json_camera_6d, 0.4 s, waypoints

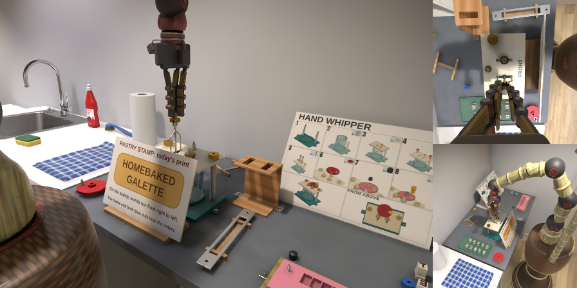R -120 -98 788, -3 95 32, -56 25 -79, 11. Base. Camera 448, 3 -94 -33
{"arm": {"position": [-0.120, -0.098, 0.788], "rotation": [0.829, 0.200, -0.522, -0.558, 0.254, -0.790], "gripper": 0.011}, "base": [0.000, 0.000, 0.000]}

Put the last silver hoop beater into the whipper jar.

{"arm": {"position": [-0.121, -0.041, 0.808], "rotation": [0.824, 0.203, -0.528, -0.565, 0.246, -0.787], "gripper": 0.007}, "base": [0.000, 0.000, 0.000]}
